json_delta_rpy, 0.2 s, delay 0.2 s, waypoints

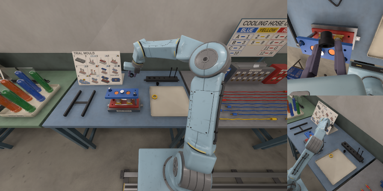R 569 251 232, 15 29 -94, 20 -94 -26, 28. Base. Head 0 47. Camera 20 185 617, 68 0 -73, 0 -100 0

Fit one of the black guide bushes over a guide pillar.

{"arm": {"position": {"x": -70.0, "y": -10.5, "z": 14.7}, "rotation": {"roll": -10.5, "pitch": 25.8, "yaw": -15.8}, "grip": 0.00}, "base": {"forward": -0.1, "left": 0.1, "turn_left": 0.0}, "head": {"pan": -0.1, "tilt": 0.0}}
